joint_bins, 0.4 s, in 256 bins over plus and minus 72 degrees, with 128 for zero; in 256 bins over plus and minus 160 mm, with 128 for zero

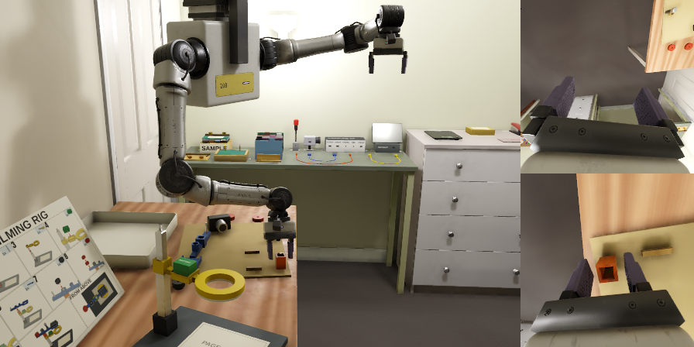R joints 16 25 -59 91 6 -84 104, 399 -175 52, 24 -27 -93, -74 -67 0, 51. L joints 103 53 -87 101 -79 97 -26, 522 280 592, 4 -7 -100, -97 -25 -2, 94. Torso joints 736. Base. Camera 1120 -1256 691, -57 77 -28, 81 59 0

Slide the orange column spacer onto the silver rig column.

128 128 128 128 128 128 128 64 128 128 128 128 128 128 128 255 128 128 128 128
